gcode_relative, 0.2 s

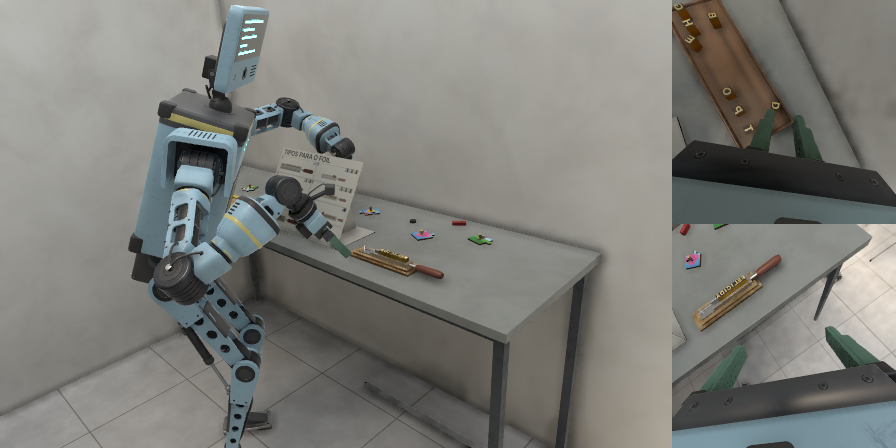R 399 -390 172, 58 16 -79, 27 -96 0, 110. L 465 433 87, -6 60 -80, 99 10 1, 27. Base. Camera 342 -1610 701, 4 93 -36, 100 -7 -6

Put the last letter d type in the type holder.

T2 G91 G1 X-10.8 Y11.8 Z-17.1 A0.4 B-0.2 C0.4 S27.1
